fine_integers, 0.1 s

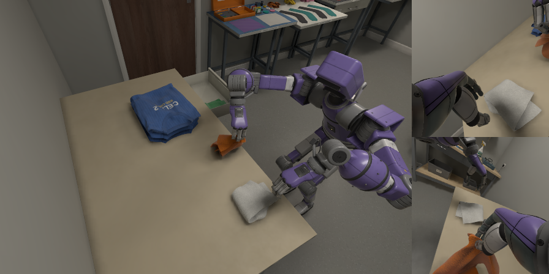R 618 -68 965, -1 -1 -100, 43 90 -2, 4, tips 15 41 123, 22 59 125, 5 60 125, -12 54 122. L 617 216 948, 14 -3 -99, -98 17 -14, 43, tips 15 -18 124, 21 -76 126, 4 -76 126, -13 -76 122. Base. Camera 1089 473 1697, -34 -60 -73, -88 48 2
61801,-6813,96477,-6878,-30559,241,377,1529,4059,12275,2191,5875,12531,468,5996,12523,-1231,5377,12168,61743,21629,94775,-19644,23277,-1681,4318,1463,-1788,12449,2120,-7633,12557,355,-7577,12560,-1298,-7600,12170,0,0,0

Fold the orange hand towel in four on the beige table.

61585,-7620,98577,-8852,-30010,362,43,1775,5635,11660,2068,4644,12046,477,5300,12222,-1231,5359,12165,61744,21630,94775,-19644,23275,-1679,4288,1475,-1776,12450,2117,-7646,12556,358,-7584,12557,-1293,-7524,12167,-10,8,1
